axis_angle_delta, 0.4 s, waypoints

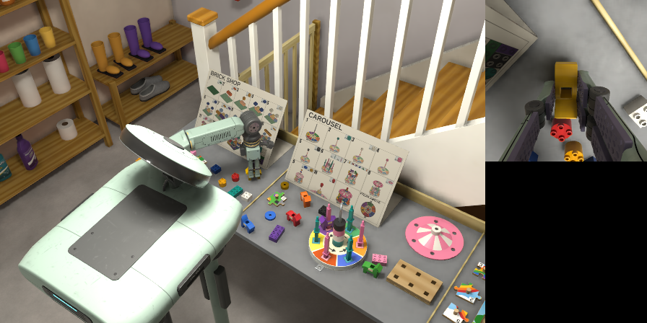R 708 142 42, 0 0 -100, -74 -67 0, 23. Base. Camera -495 -733 1448, 59 45 -67, 56 -82 -6

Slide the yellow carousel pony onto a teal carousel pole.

position: -0.6 -1.2 2.4; rotation: -0.01 0.01 1.00 2.0; gripper: 1.4
